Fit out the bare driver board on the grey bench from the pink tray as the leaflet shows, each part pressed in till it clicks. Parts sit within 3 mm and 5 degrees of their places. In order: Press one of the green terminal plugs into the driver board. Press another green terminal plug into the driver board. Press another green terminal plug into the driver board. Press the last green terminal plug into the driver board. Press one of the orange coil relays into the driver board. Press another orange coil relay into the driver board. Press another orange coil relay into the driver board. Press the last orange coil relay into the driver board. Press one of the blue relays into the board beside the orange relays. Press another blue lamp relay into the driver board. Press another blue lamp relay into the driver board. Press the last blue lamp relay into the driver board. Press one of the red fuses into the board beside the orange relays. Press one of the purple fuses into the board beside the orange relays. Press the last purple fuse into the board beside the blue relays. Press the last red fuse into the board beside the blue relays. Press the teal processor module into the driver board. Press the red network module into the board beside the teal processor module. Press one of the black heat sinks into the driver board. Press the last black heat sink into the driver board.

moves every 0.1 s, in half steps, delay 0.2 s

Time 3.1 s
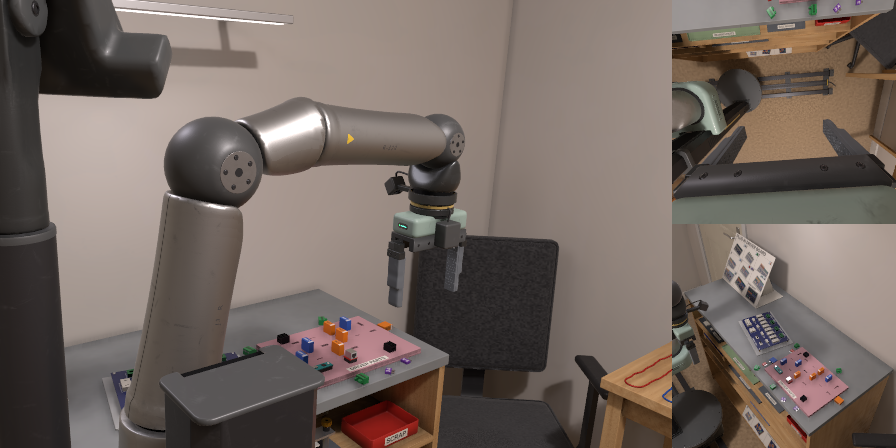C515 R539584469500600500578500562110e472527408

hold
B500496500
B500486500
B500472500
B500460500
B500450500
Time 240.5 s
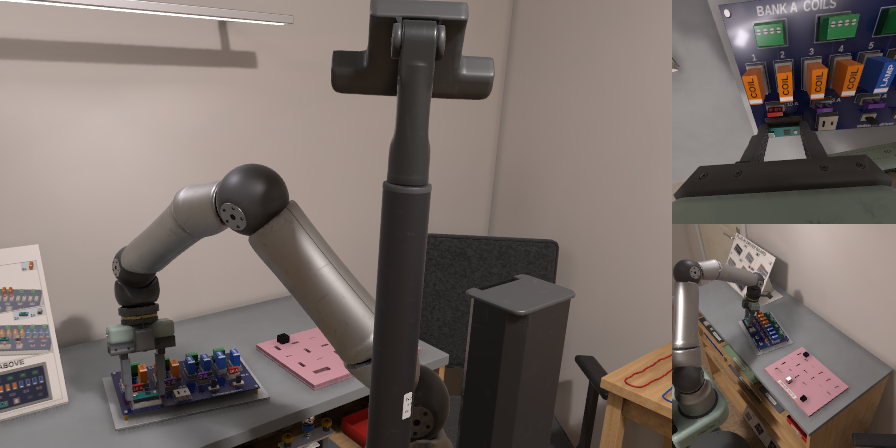C515 R424648497512596475590500544044e476547459

hold
hold
R500492500e499502494
R500474500
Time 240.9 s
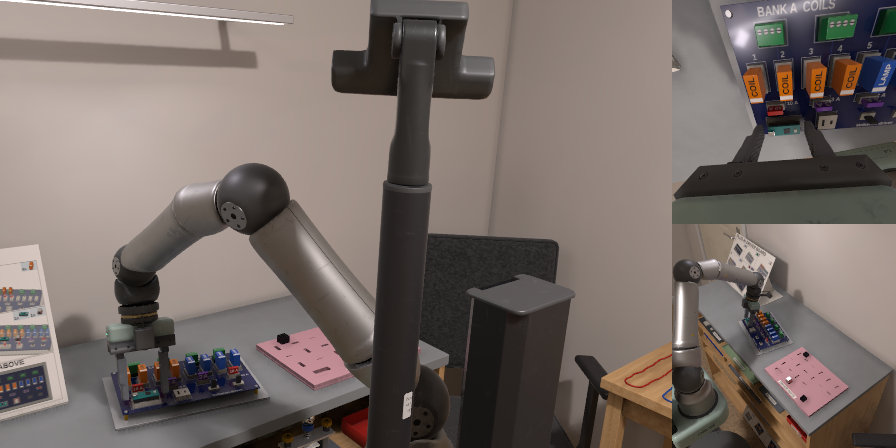C515 R424647497512596475590500544057e476547459

R502462501
R506458505
R523468512498498499500
R549486527500496500500
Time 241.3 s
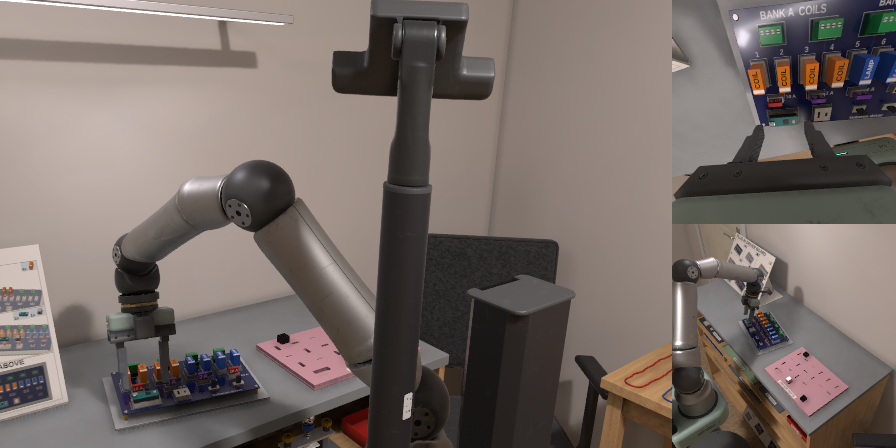C515 R425640498512596475590500544057e479545458

R575498544500496500500
R596500555500494500500e537476518
R607500561500492500500
R607500561500492500500
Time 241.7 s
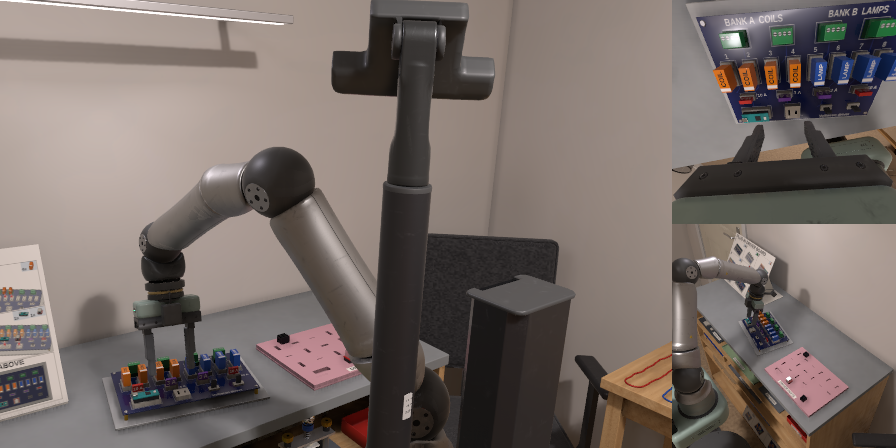C515 R440638507513596475588501547057e486540462

R609500562501494498473
R610500563501494498500
R609500562501492498500e528490523
R609500562501492498500e520494523
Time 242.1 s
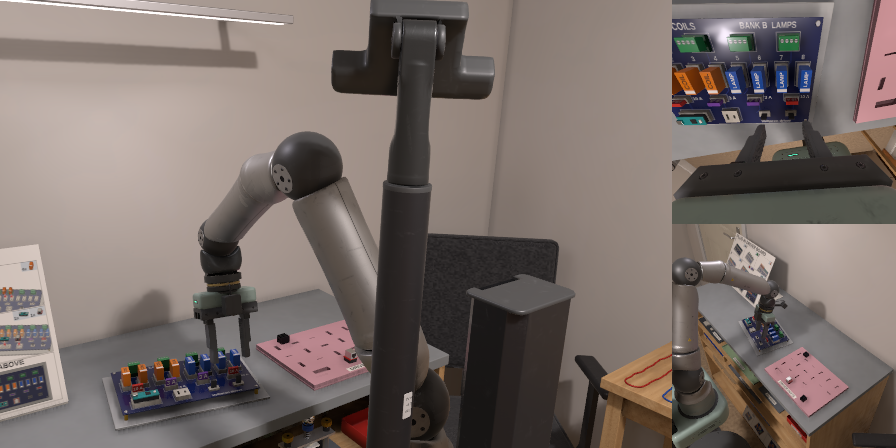C515 R465638521514596476585501552030e496535468

R609500562500492500500
R609500562500494500500
R609500562501494498500
R609500562501492498500
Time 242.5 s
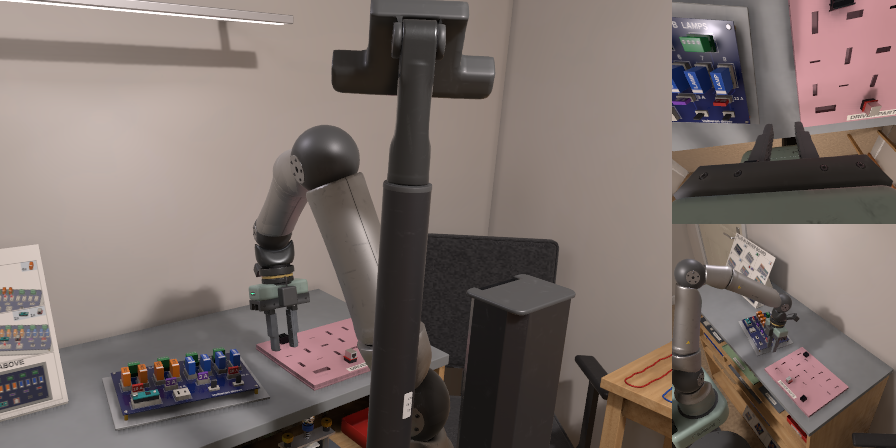C515 R489638534515596477582501557030e501534474

R601502559501492498500
R589508552501494498500e495514539
R567516538
R537526521501498498500
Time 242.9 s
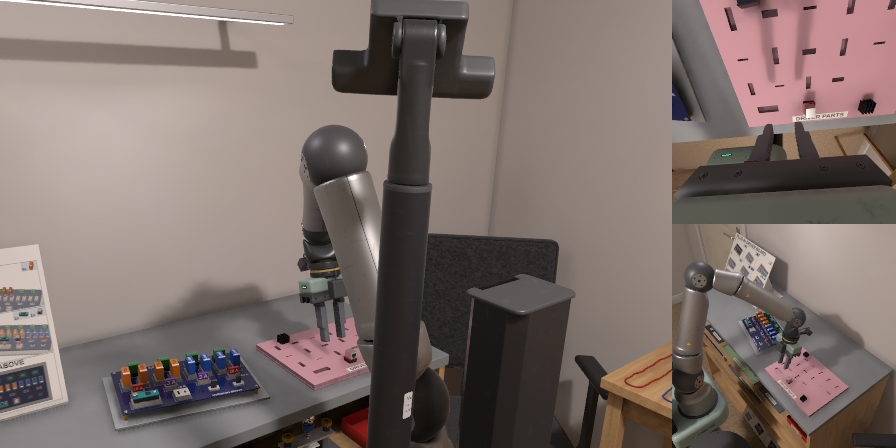C515 R512639547516596478579501561030e503536483

R516526509
R505518504
R502510501500500500500
hold
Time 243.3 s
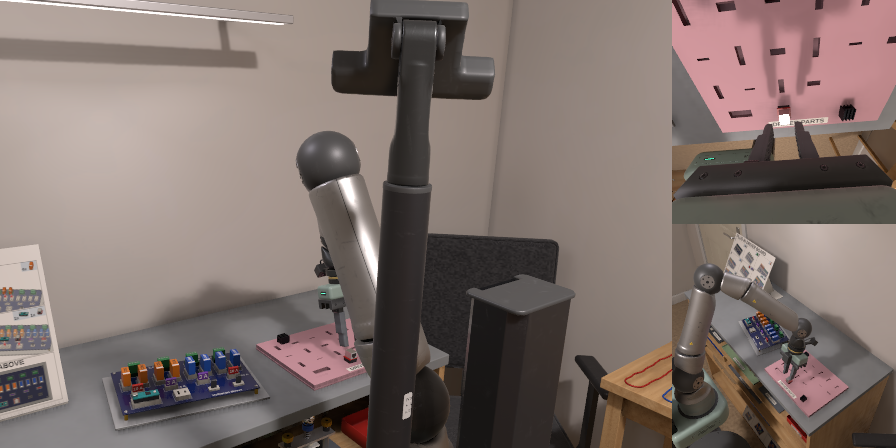C515 R517644550517596478579500562030e501538487

hold
hold
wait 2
R497512500
R499524502
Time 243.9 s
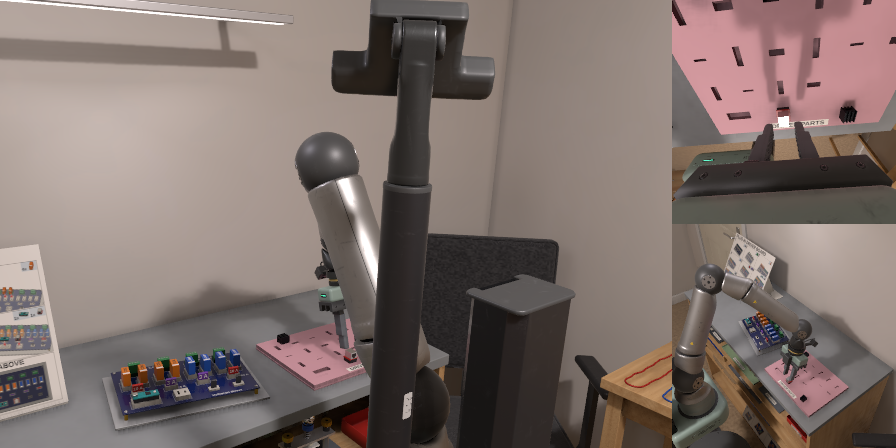C515 R517644550517596478579500562030e501538488

R499528502
R500524500
R500518500
R499514502
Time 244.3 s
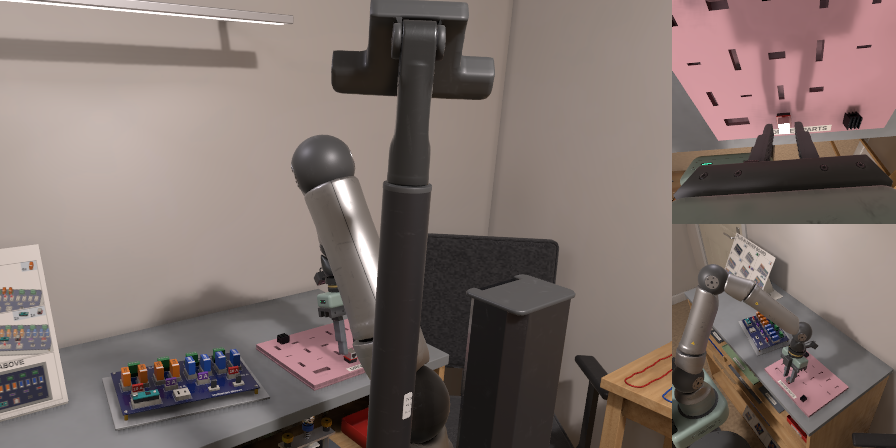C515 R517649550517596478579500562030e498540490

R499508502
hold
hold
R500500500500500500470
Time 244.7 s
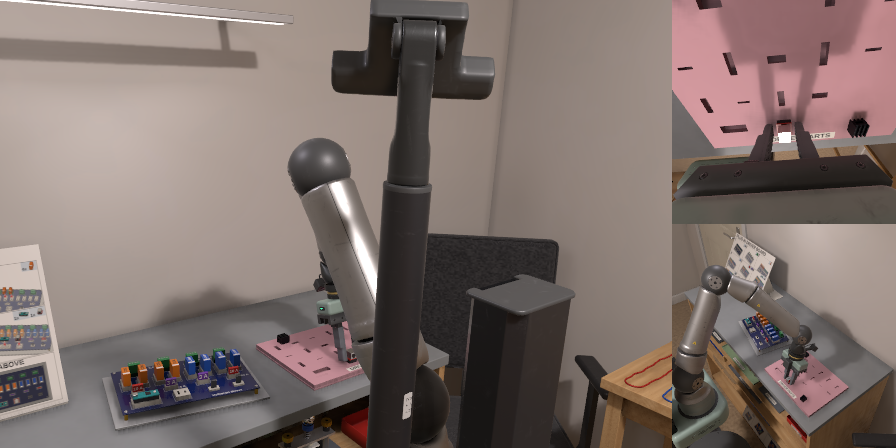C515 R517652551517596478579500562030e498541491

hold
hold
hold
hold
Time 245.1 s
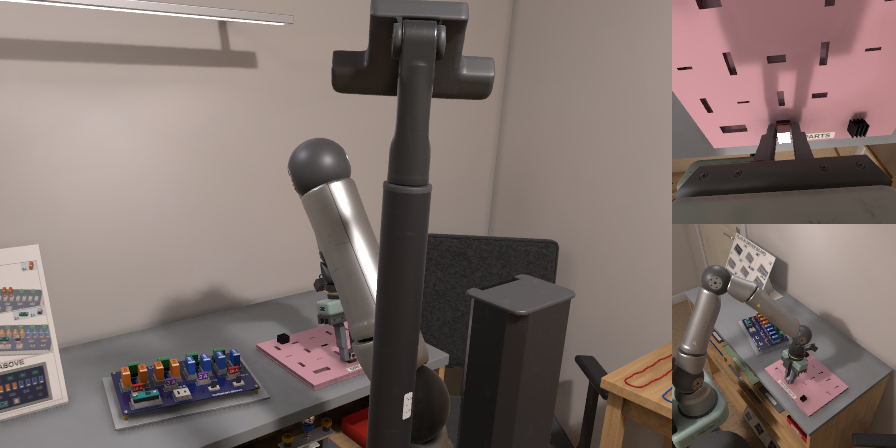C515 R517652551517596478579500562021e498541491

hold
R500484500
R500464500
R497442498
R488426493e524476458
R466420479500502500500e524474448
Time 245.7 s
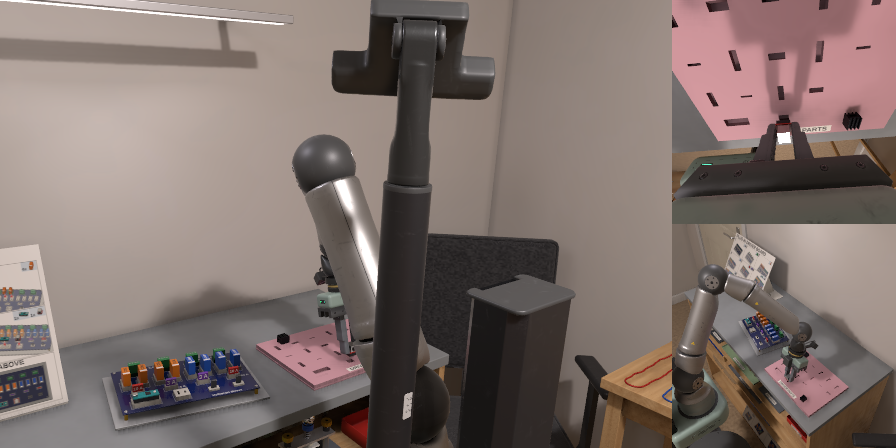C515 R517644551517596478579500562021e501538488

R439424464498504499500
R417442450498506499500
R402464441498508499500
R395482436497508500500
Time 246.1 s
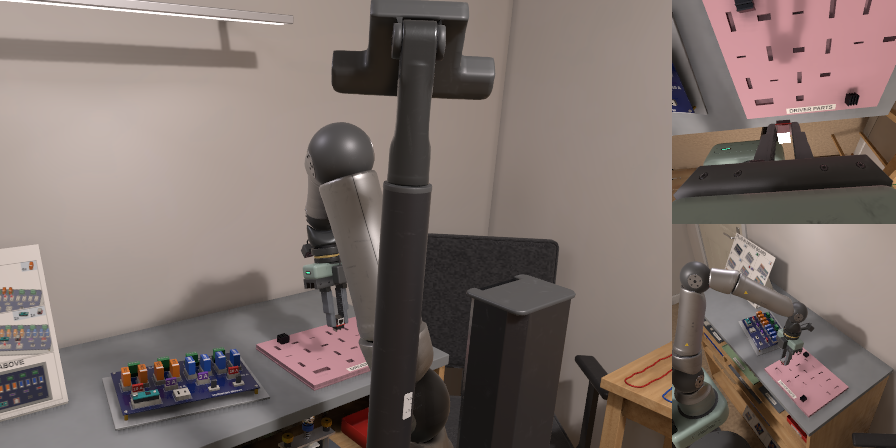C515 R504628543517596478580500560021e507532475

R394496435497508500500
R394502435497510500500
R393502436497510500500e470506477
R394500438497508500500
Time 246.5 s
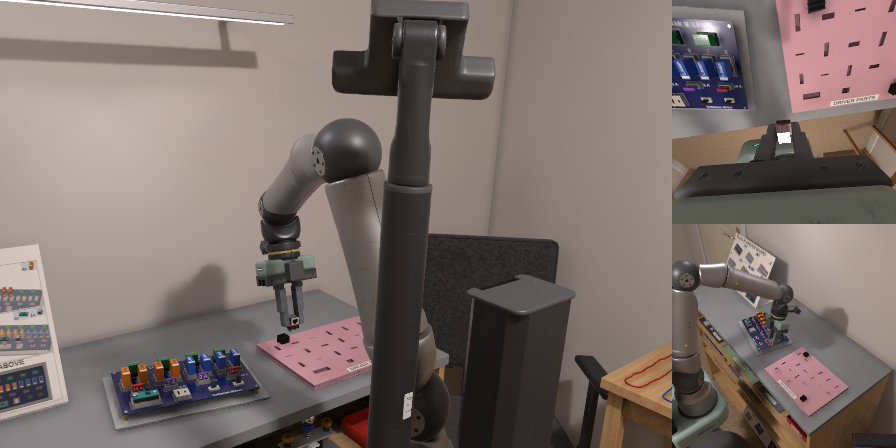C515 R480626529516596476584500554021e507532469

R393500436498508499500
R395500436498510499500
R397504437499508502500
R407520444499506502500e453522479
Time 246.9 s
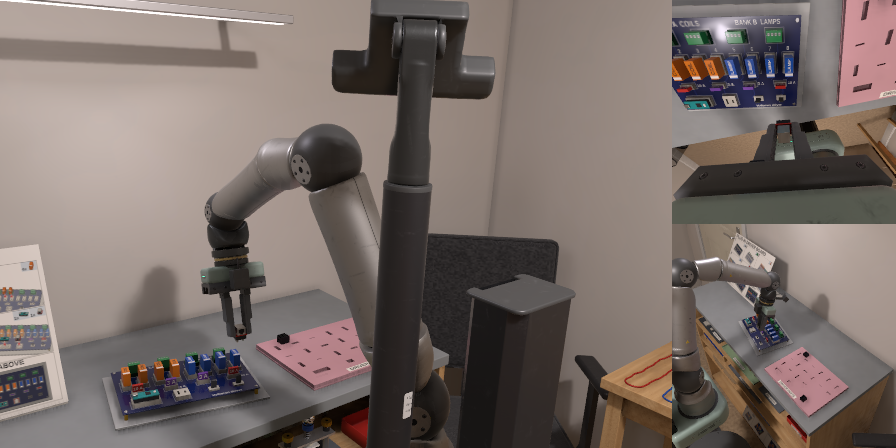C515 R457626515515595474588499548021e498534464

R422538454499506502500
R450560470
R475572486499502502500
R491558496
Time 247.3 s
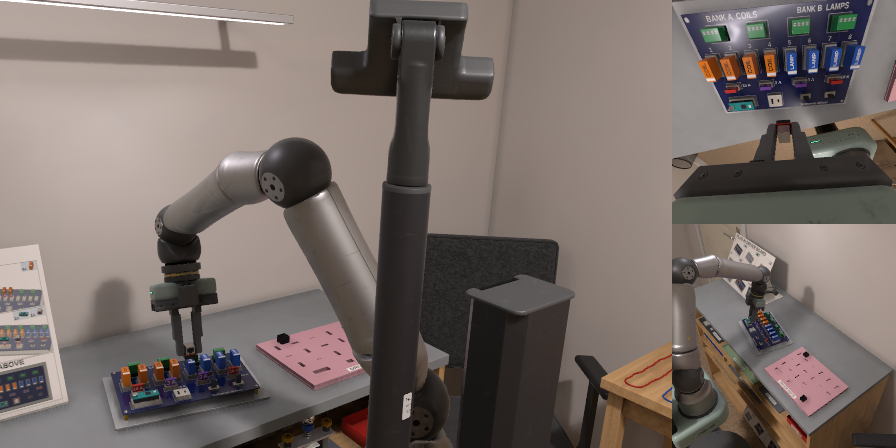C515 R440634504514595473589500545021e488539461

R498534499
R503516500
R500506503
hold
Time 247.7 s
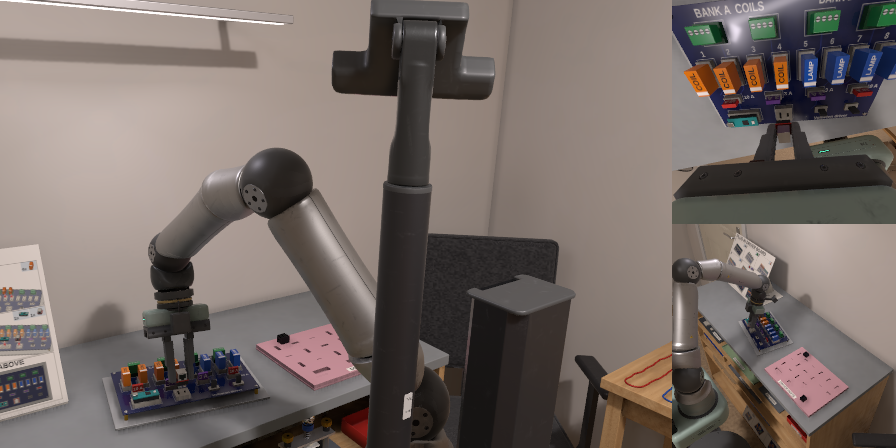C515 R439643503514595472590500544021e483542462

R500500500
R500502500
hold
hold
hold
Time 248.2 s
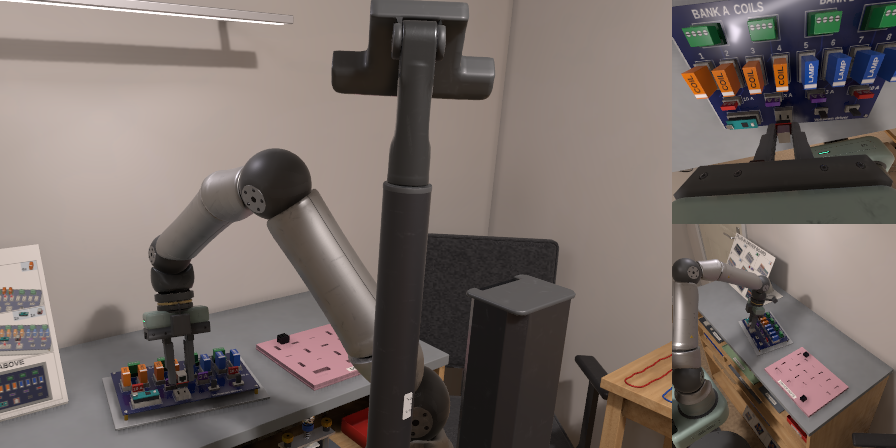C515 R439643504514595472590500544021e483542462

hold
R502506501502502501500
R502510501
R500510500
R500510500
R500512500
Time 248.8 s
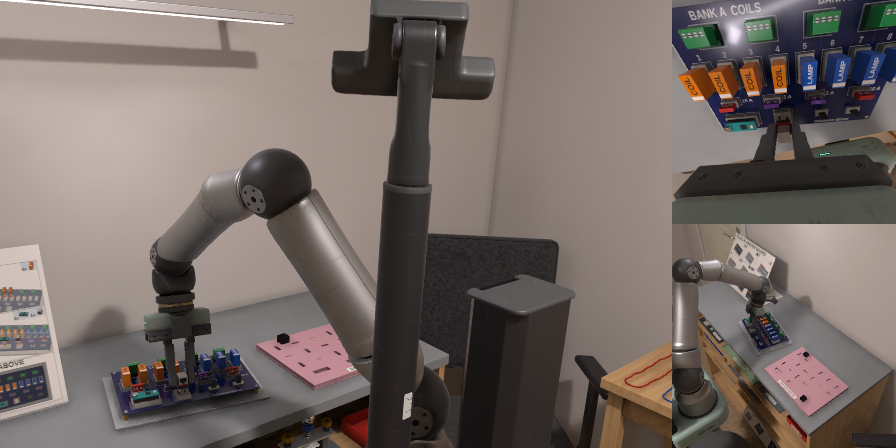C515 R439645504513595473590500544021e483542462

R501516498
R501524498
R502530497
hold
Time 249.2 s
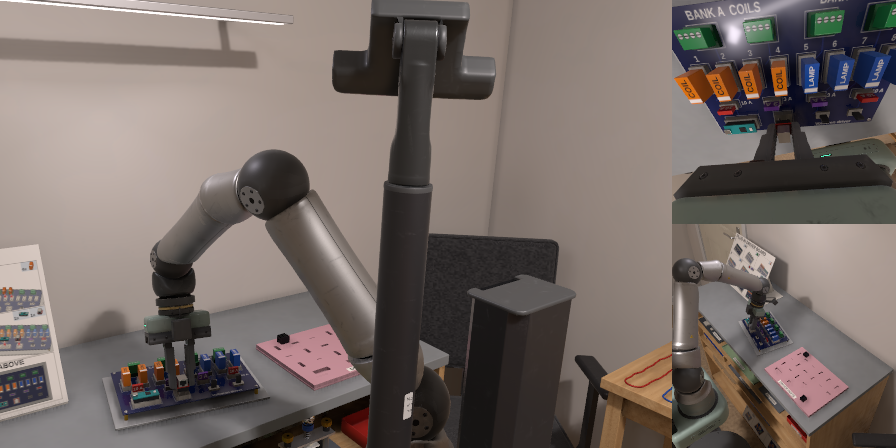C515 R439646504513595472590501544021e482543462

R502532497
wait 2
R501522498
R501514498
R501506498e496500489
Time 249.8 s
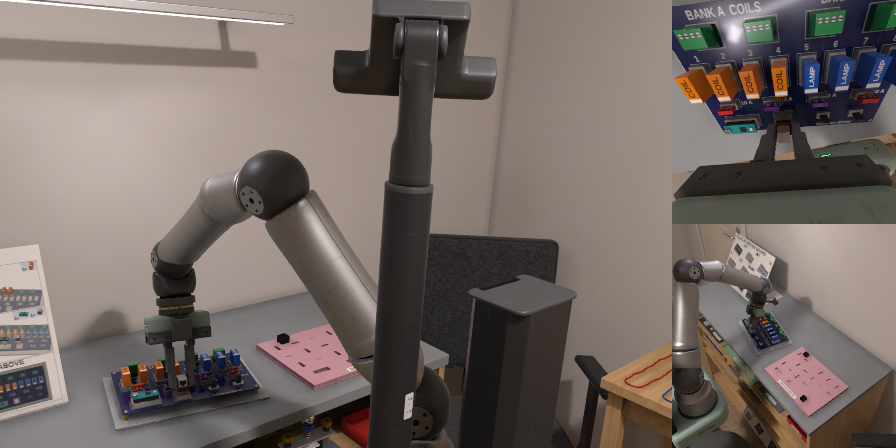C515 R439646504512595472590501544021e482543463

R501498498e498498489
R500490500
R502484501
R500492500
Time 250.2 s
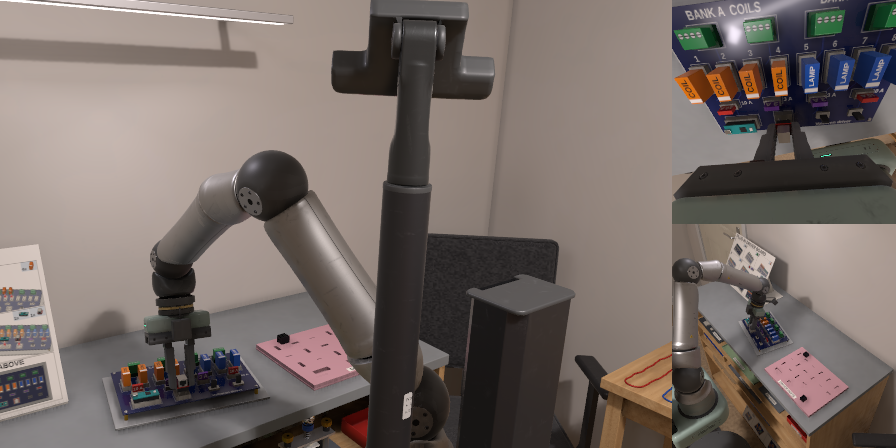C515 R439645504513595473590500544021e483542461

hold
R498504499
hold
hold
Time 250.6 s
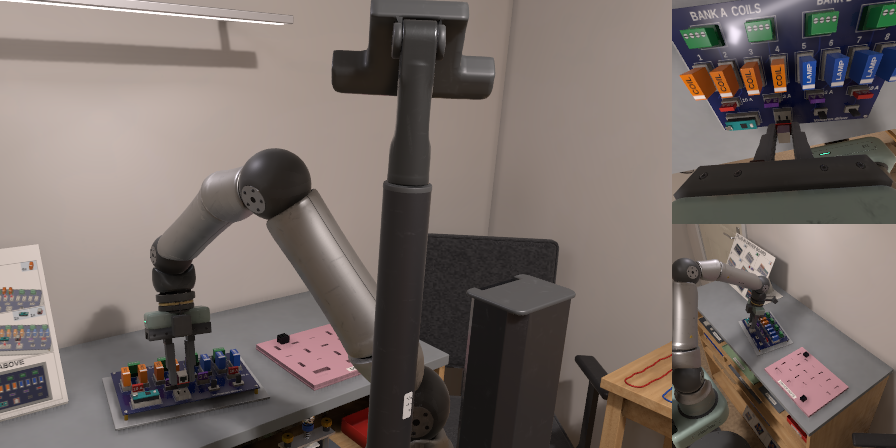C515 R439644504513595473590500544021e483542461

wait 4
R500504500
R499506502
R499506502
R500508500
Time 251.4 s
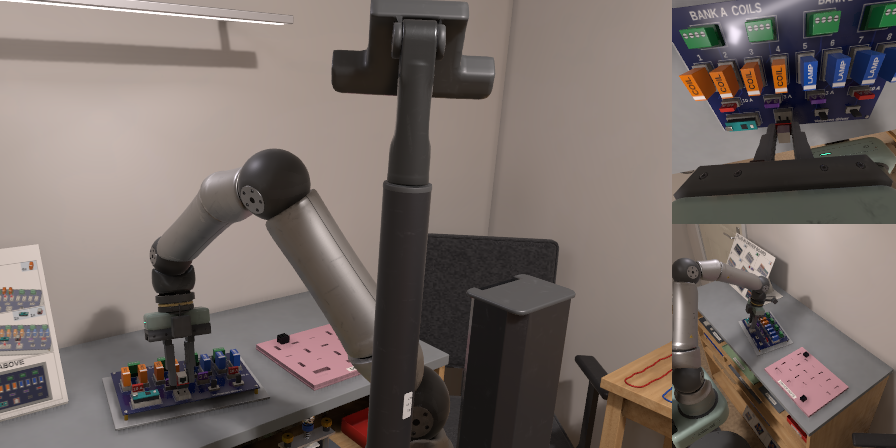C515 R439644504513595473590500544021e482542461

R501508498
R501508498
R501510498
R501514498
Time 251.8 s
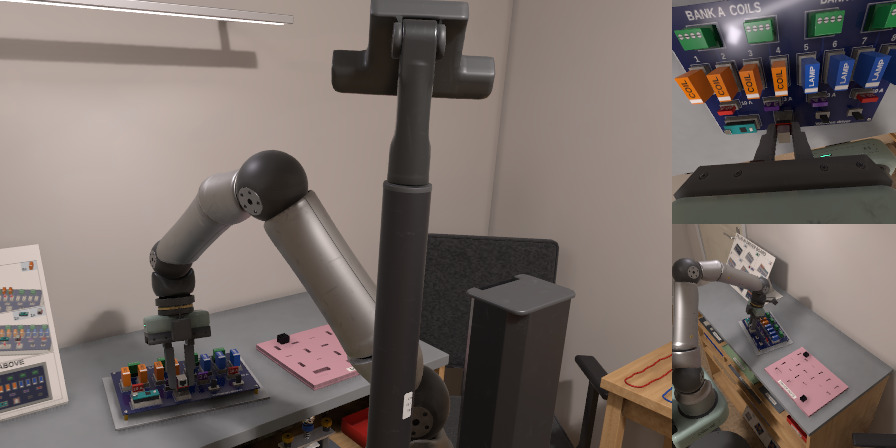C515 R439646504513595473590501544021e482543462

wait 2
R501522498
R502528497
R502530497
R502530497501500498500
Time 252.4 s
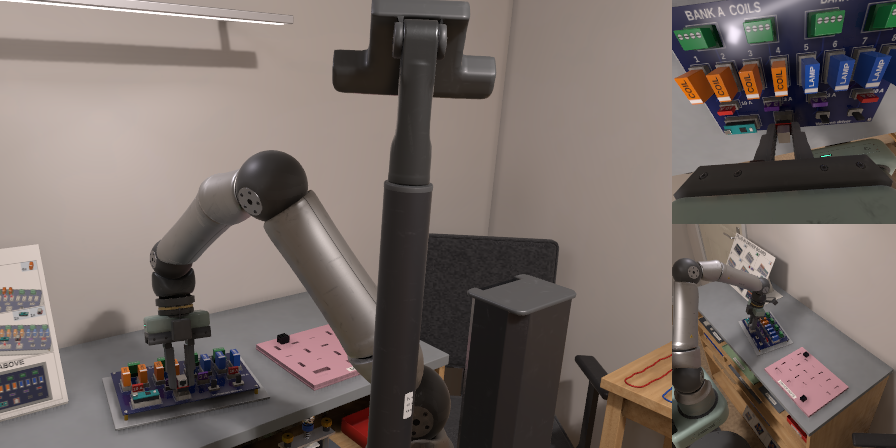C515 R439646504513595472590501544021e482543462

hold
hold
R502510497
R501504498
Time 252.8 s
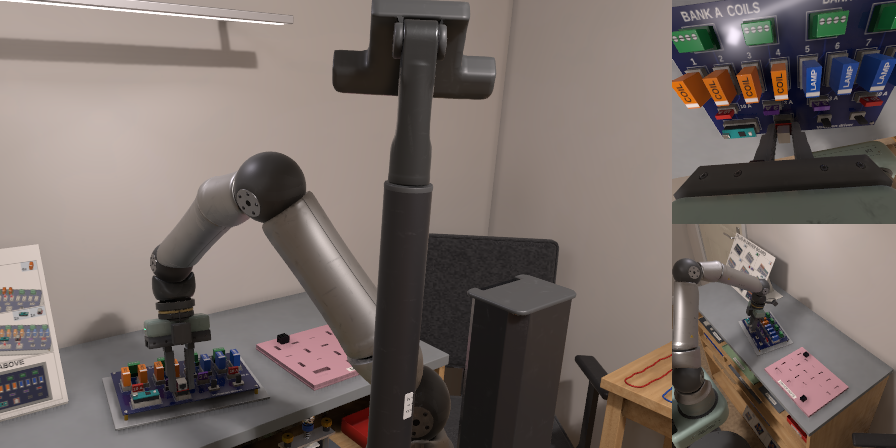C515 R439647504512595473590501544021e481543462

R501500498
R501498498
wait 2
R501498498498500499513
hold
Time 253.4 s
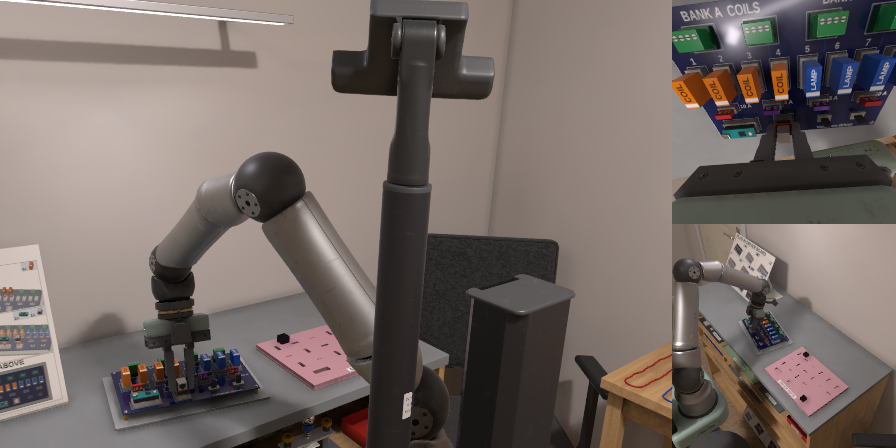C515 R439647504513595473590500544021e481543462

hold
hold
R500488503
R502464501
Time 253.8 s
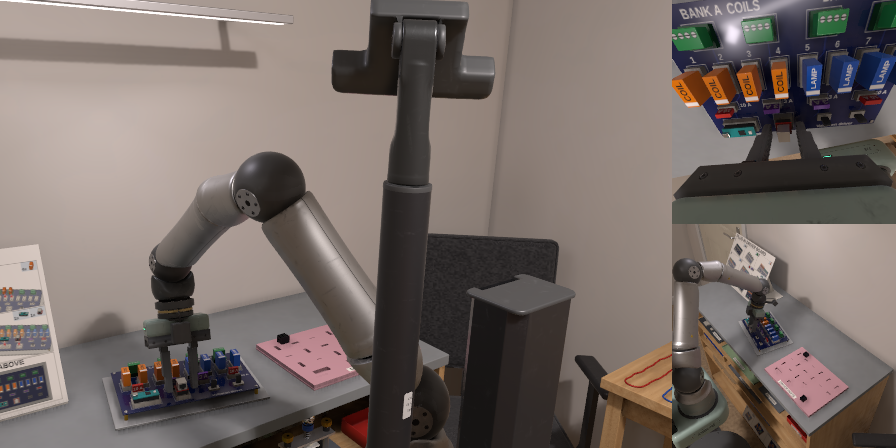C515 R439647504513595472590500544034e481543462

R502448501
R504446505502502501500
R510460520509510504500
R524482541518522506500
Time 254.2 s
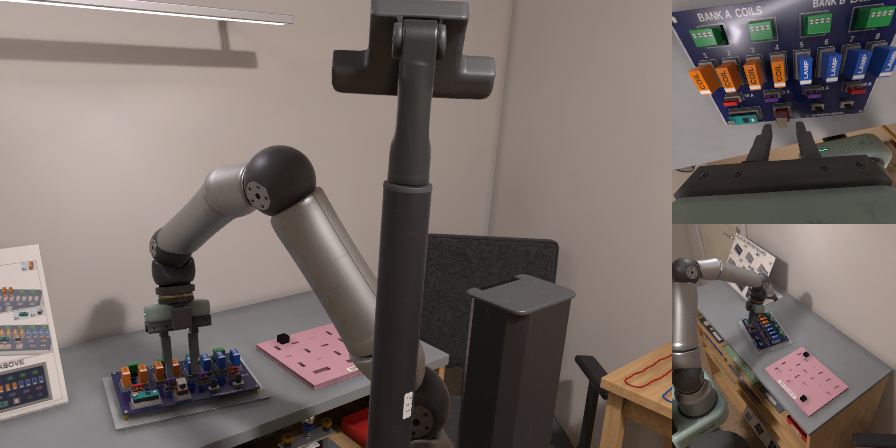C515 R439637505513595473590500543034e486540461

R537498561527536508500e538480489
R548502576536544509500e542480484
R553500585541548509492
R554500591543550503500
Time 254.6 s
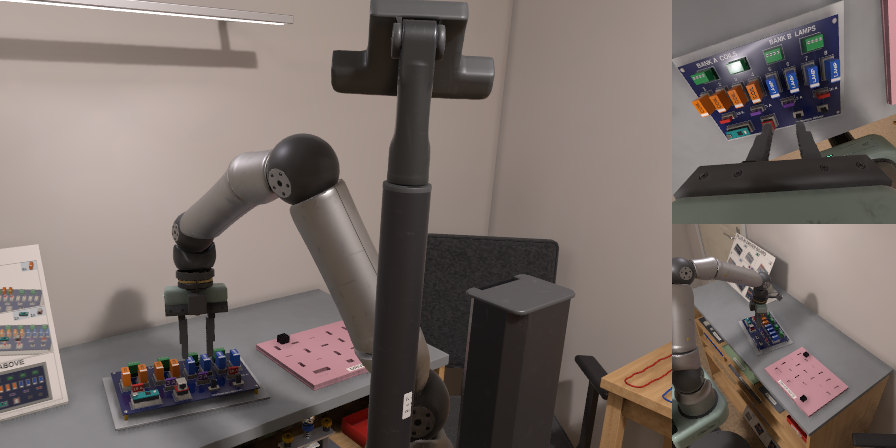C515 R447635517502600491598500519034e495535459

R554500591544552498500
R555500589545552494500
R557500591543550490500e435532463
R554502591542550487500
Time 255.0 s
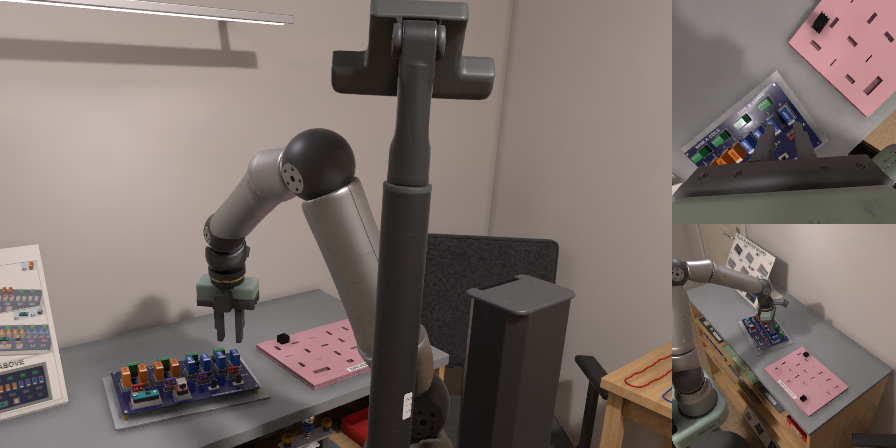C515 R459635537505597522598499479026e496535455

R554502591542550481500
R556500592540552477500
R550504586534548475500
R545512574528542476500
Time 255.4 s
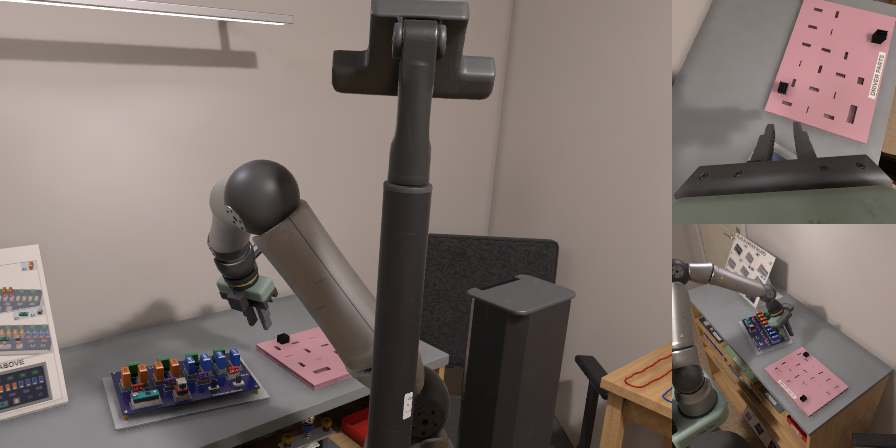C515 R472635557531585544582500443026e473550451

R535526557522532481500
R520542533512518487500
R510542513
R502530504501502498500
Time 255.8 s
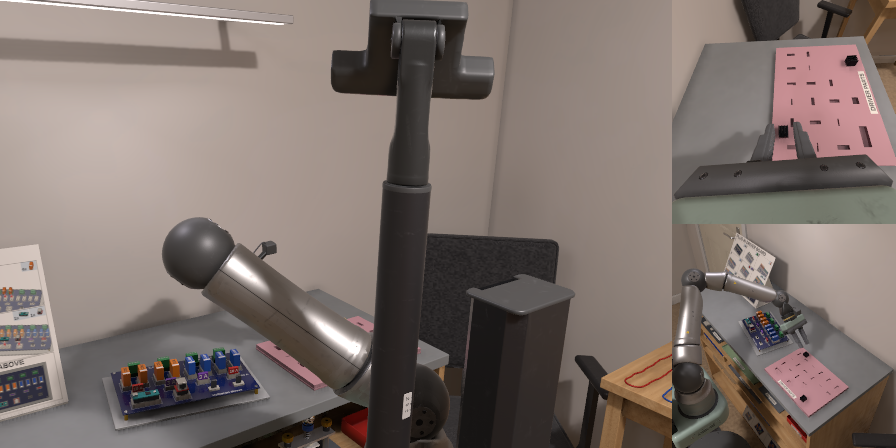C515 R479641570553572546566499425026e455570457

R500516500
R498508499
hold
hold
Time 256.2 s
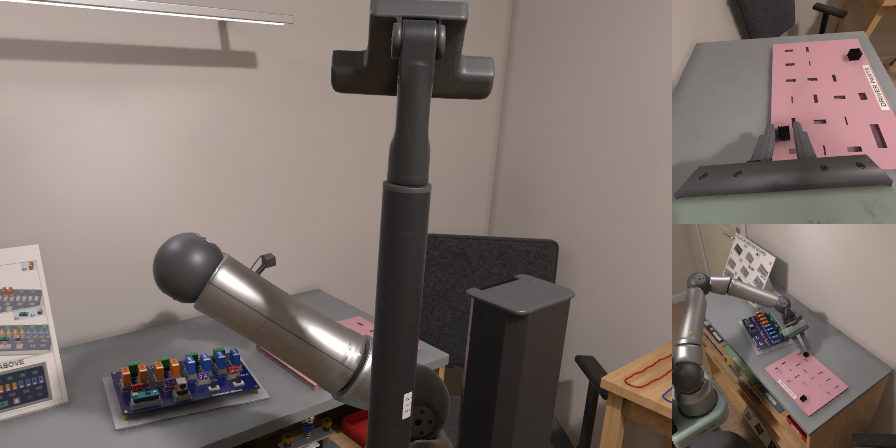C515 R480645570554571546565499424026e453573458

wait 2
R499508502502498501500
R500518503
R500522503
R500522500
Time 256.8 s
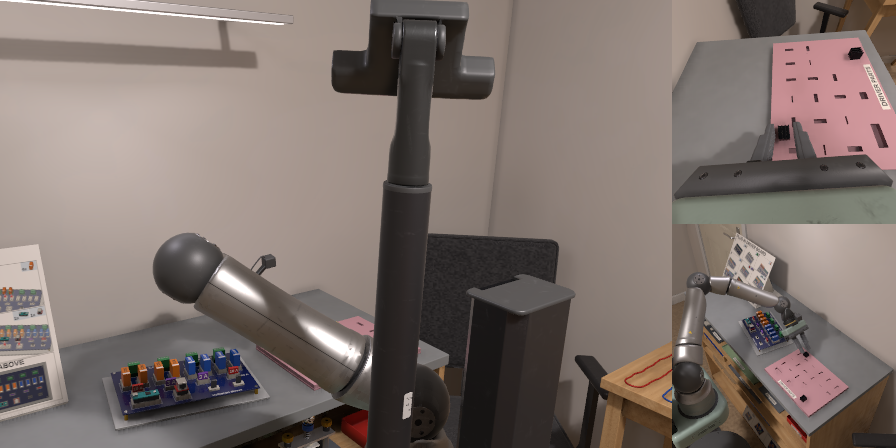C515 R480646570553571546566500425026e453574458

R500516500
R500510500
R500506500
hold
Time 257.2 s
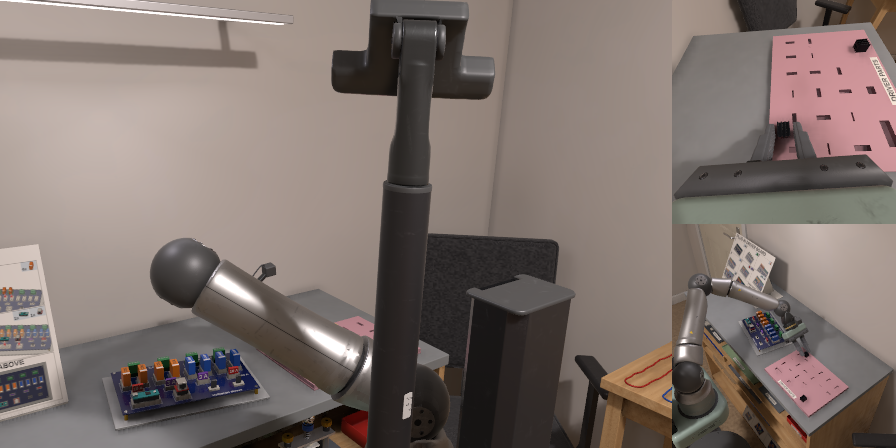C515 R480650570553571546566500425026e452575459

hold
R500500500501500498474
hold
hold
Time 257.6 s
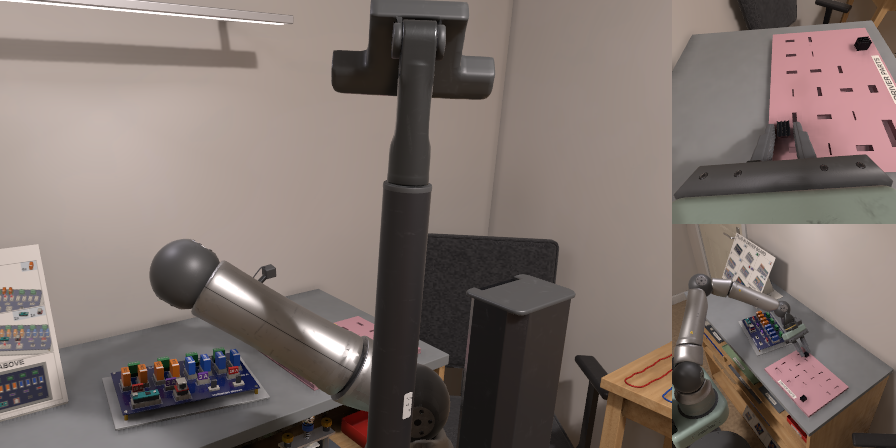C515 R480651570553570547566500425017e452576459

hold
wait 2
R500488500
R498472499499498502500
R494450488494492508500
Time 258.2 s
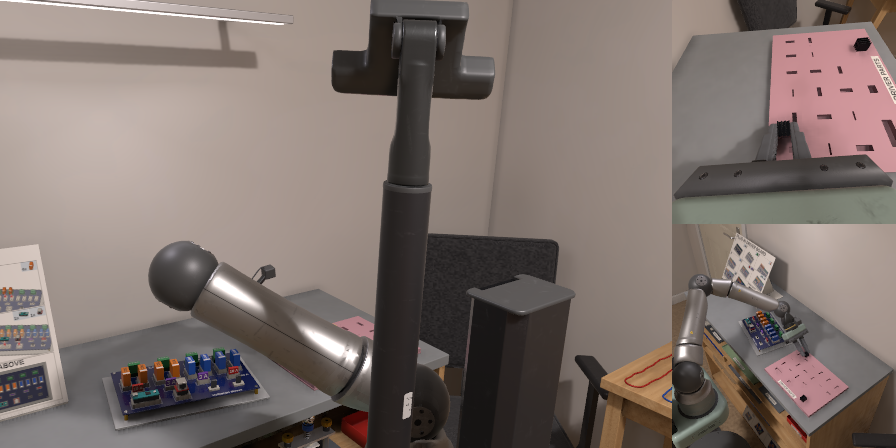C515 R480651570554570547566500425018e452576459

R490434477488486513500
R482420461477476520500
R476416449468468526500
R473418439462462527500
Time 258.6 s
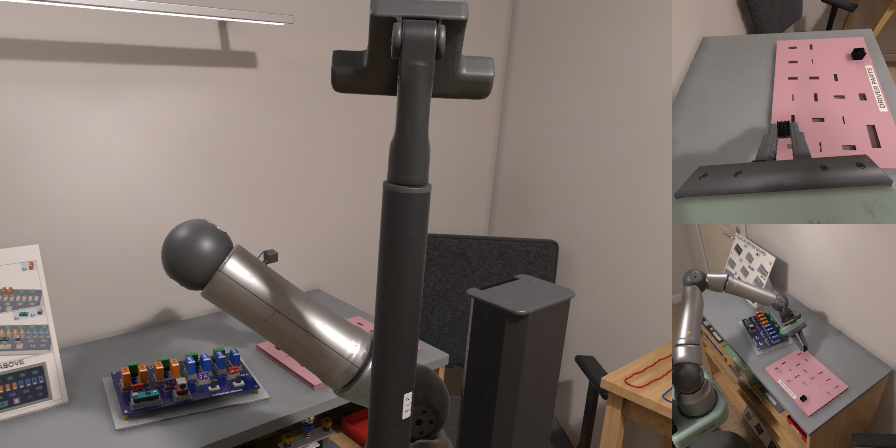C515 R478638567544577546572500431018e465557455

R470426437458460526500
R468440436455460523500
R469458434454460521500
R469478434452458517500
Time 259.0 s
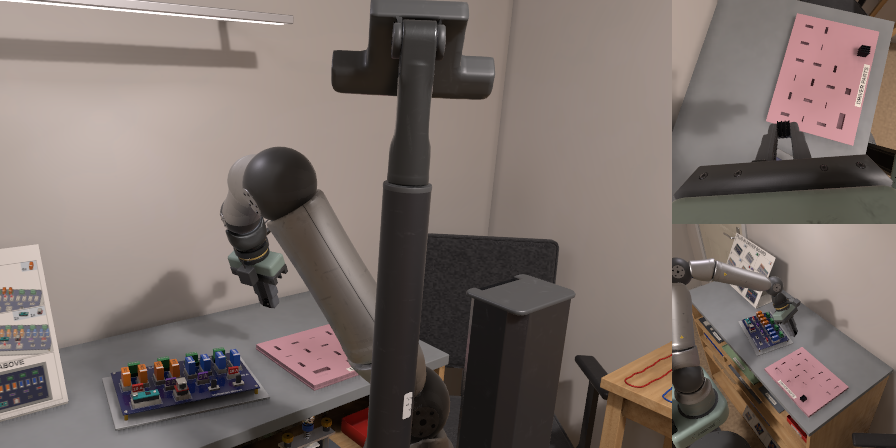C515 R471621553515595529589500455018e496535457

R469492434450458513500
R467498435448458509500
R467500435446458505500
R467504435447458500500
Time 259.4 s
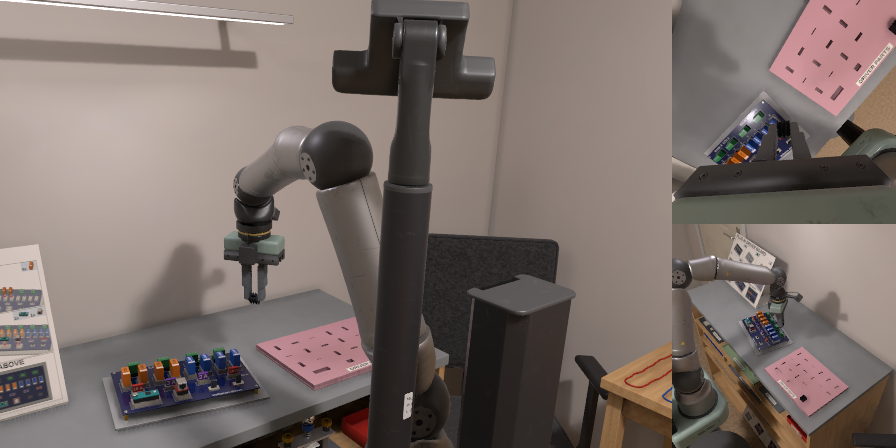C515 R465617539500600495599500485018e502532465

R467508435448460496500e433536532
R468524433449460491500e423546532
R468544436451460488500
R472566444457464487500
